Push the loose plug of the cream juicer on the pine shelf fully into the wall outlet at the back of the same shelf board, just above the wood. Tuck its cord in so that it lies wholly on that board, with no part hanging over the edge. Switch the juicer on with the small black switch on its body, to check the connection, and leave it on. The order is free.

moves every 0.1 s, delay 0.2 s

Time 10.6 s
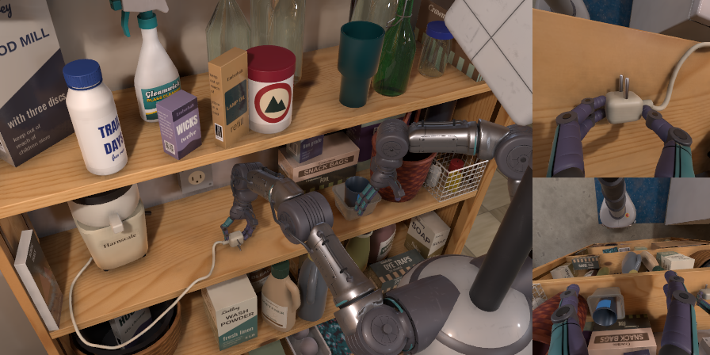C542 R560688436500600500408500460083t500450596i508549597m492549597e614642421 L482728447482596480411475462034t500525596i508480596m492480597e519674409

L500497498503489501500
L499493498507477502500
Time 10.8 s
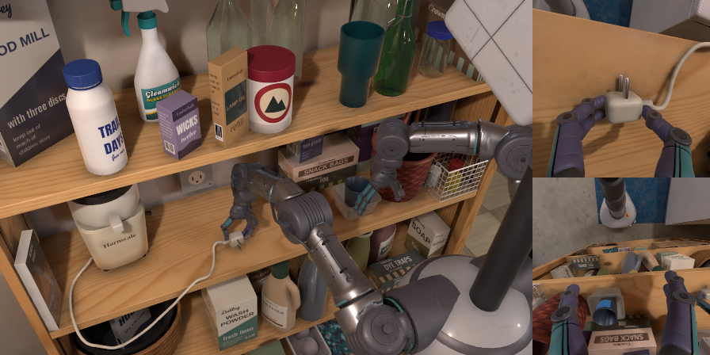C542 R560688436500600500408500460083t500450596i508549597m492549597e614642421 L482728447482596480411475462033t500525596i508480596m492480597e519674409

L499493498509467502500
L499495498510460501500
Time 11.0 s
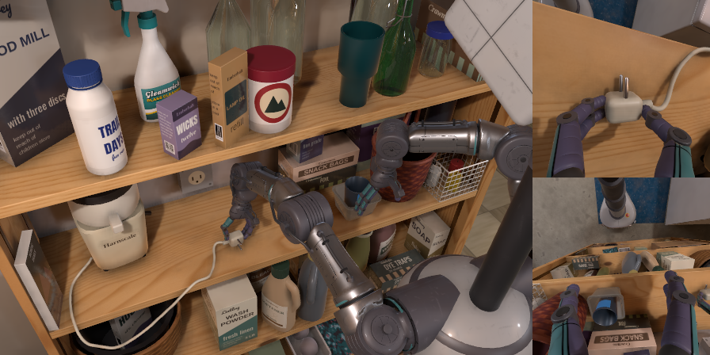C542 R560688436500600500408500460083t500450596i508549597m492549597e614642421 L481727447483597481416476451033t500525596i508480597m492480597e518673409

L499498498511457501500
L498499498511455501500
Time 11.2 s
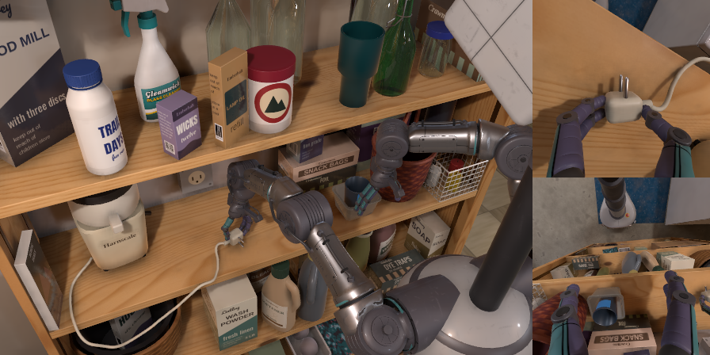C542 R560688436500600500408500460083t500450596i508549597m492549597e614642421 L481726447485597483428478435033t500525596i508480597m492480597e518672409

L499499498510454501500
L499499499510454500500
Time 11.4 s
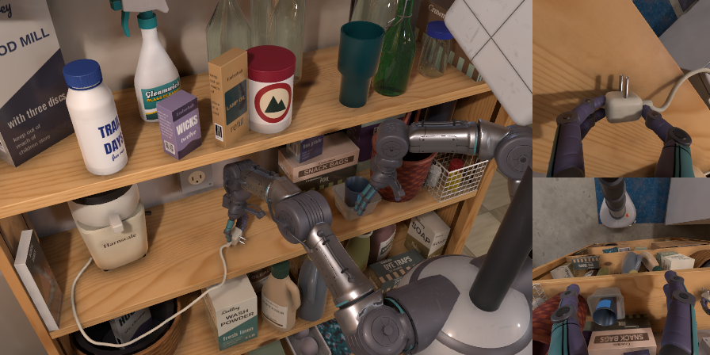C542 R560688436500600500408500460083t500450596i508549597m492549597e614642421 L481725447489599487453484413033t500525596i508480597m492480597e517672408

L499500499509454498500
L499500498508454496500
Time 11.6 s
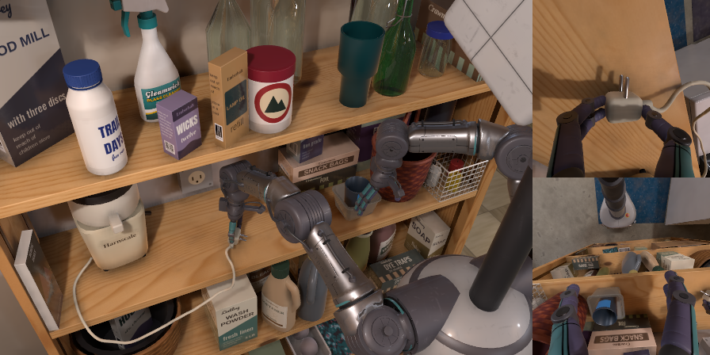C542 R560688436500600500408500460083t500450596i508549597m492549597e614642421 L480725447493599493494492400033t500525596i508480597m492480597e517670407

L498501498507454495500
L498501498506454495500
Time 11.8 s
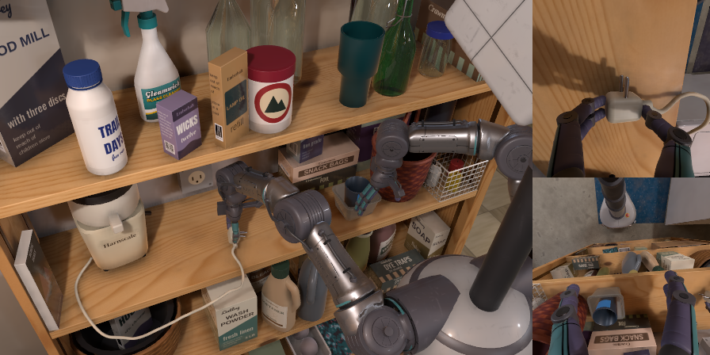C542 R560688436500600500408500460083t500450596i508549597m492549597e614642421 L480725447497600498529499404033t500525596i508480597m492480597e517670406

L499501498505454495500
L500501498505454494500e502497500
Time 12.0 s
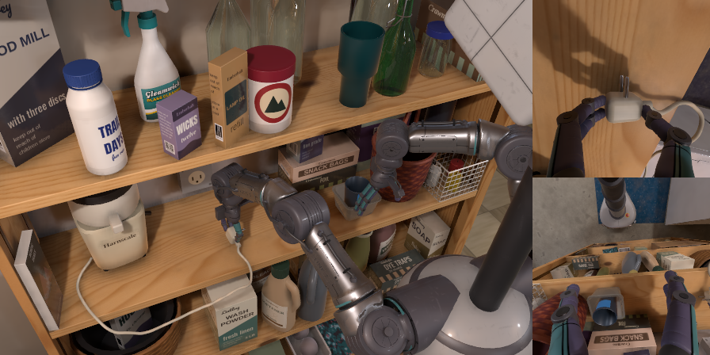C542 R560688436500600500408500460083t500450596i508549597m492549597e614642421 L479725447500600501552501415033t500525596i508480597m492480597e516669406

L500502499504454492500
L499502499503454490500
